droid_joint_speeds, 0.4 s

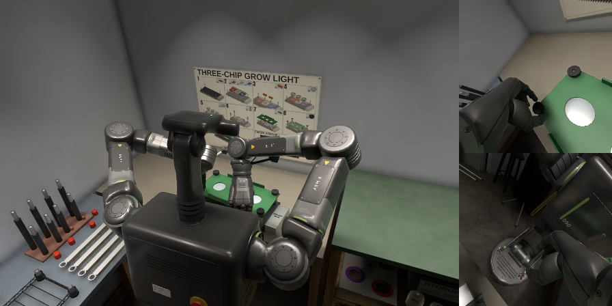R joints 125 14 -106 108 -33 90 64, 284 -41 174, 0 0 -100, -95 -32 0, 20, tips 14 22 124, 15 71 125, 7 43 74, -10 40 66, -21 39 60. L joints 118 42 -113 121 75 -103 142, 450 237 102, 0 -1 -100, -41 -91 1, 18, tips 15 -23 125, 15 -70 125, 6 -43 74, -10 -40 66, -21 -39 59. Torso joints 190. Base. Camera -394 -325 896, 76 37 -54, 39 -92 -7

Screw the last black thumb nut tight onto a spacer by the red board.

[0.00, -0.01, -0.01, 0.00, 0.00, -0.01, -0.01, 0.79, 0.000, 0.000, 0.000, 0.000, 0.000, 0.000, 0.000, 0.000, 0.000, 0.000, 0.000, 0.000, 0.000, 0.000, 0.000, 0.15, -0.27, -0.26, -0.42, 0.66, 0.00, 0.77, 0.88, 0.001, 0.001, 0.000, 0.003, 0.019, 0.000, 0.000, 0.000, 0.000, 0.000, 0.000, 0.000, 0.000, 0.000, 0.000, 0.002, 0.000, 0.000, 0.000]
